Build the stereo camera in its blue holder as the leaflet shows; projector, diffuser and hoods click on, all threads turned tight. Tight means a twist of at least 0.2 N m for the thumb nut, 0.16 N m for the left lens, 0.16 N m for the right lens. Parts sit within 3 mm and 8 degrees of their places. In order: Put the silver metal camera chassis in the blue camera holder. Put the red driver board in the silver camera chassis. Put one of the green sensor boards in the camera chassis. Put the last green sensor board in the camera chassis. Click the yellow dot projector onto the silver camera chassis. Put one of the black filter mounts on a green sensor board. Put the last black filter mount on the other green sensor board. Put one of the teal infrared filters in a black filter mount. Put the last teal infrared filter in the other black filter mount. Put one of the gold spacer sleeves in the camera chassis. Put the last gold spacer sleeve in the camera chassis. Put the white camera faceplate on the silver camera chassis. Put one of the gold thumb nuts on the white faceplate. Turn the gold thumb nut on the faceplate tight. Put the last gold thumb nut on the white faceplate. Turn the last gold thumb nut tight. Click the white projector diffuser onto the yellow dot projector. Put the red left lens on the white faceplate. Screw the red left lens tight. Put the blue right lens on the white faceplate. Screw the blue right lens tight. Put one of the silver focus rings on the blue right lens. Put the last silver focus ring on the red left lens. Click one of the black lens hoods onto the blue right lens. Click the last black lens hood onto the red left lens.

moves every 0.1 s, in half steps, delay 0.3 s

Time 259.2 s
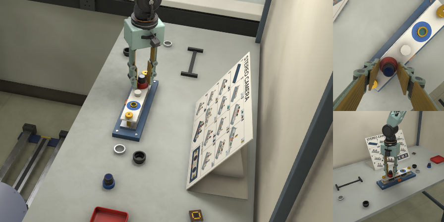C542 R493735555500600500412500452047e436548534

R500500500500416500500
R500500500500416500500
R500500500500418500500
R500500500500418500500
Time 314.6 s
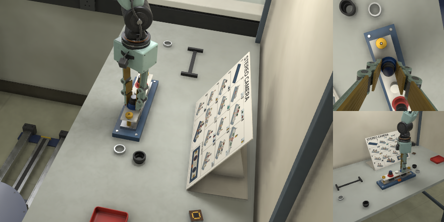C542 R487735526500600500423500564036e437544515

hold
hold
hold
R500500500500500500500
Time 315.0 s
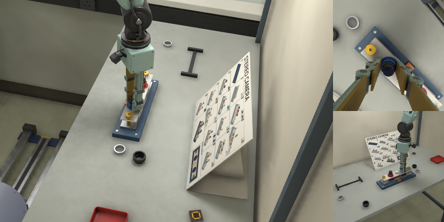C542 R487735526500600500456500590046e437544515

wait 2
R500500500500466500500
R500500500500430500500
R500500500500414500500
R500500500500414500500
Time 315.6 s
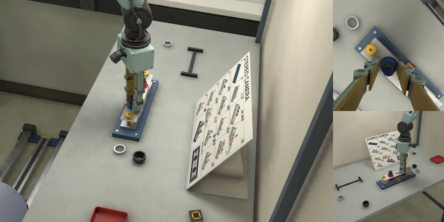C542 R487735526500600500456500590047e437544515

R500500500500414500500
R500500500500416500500
R500502500500416500500
R500502500500416500500
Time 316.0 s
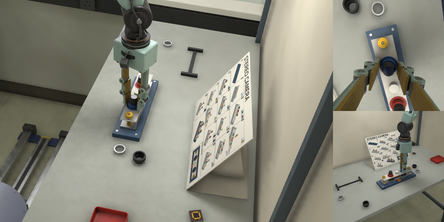C542 R487735526500600500412500547047e437544515

R500500500500414500500
R500498500500414500500
R500500500499416499500
R500500500499416499500
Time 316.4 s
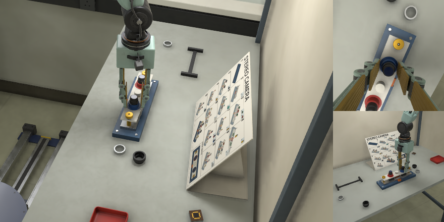C542 R487735526500600500401500487047e437544515

R499500501500416500500
R500500500500414500500
R500500500500414500500
R500500500499416501500
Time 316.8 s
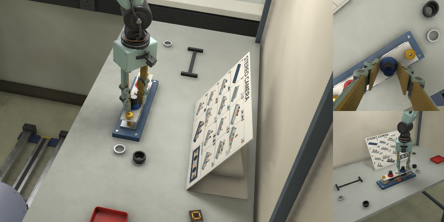C542 R487735526501600500427500431047e437544516

R500500500499416501500
R500500500500416500500
R500500500500416500500
R500500500500416500500
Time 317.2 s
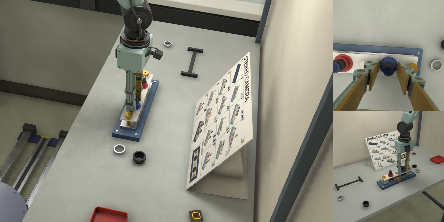C542 R487735526500600500481500402047e437544516

R500502500500416500500
R499500499500414500500
R500500500500414500500
R501500501500416500500
